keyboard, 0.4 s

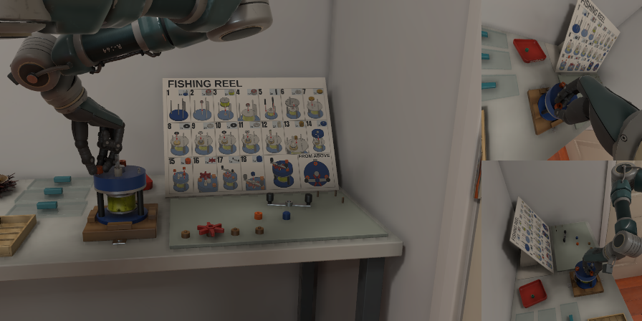R -266 231 830, 0 100 1, 57 -1 82, 8, tips 14 34 125, 24 57 125, 6 57 125, -10 42 57, -22 41 52. Base. Camera 361, 0 26 97, 100 -1 0

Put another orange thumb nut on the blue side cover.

> z7 thumb -1 -7 1 index 0 6 0 middle 0 4 1
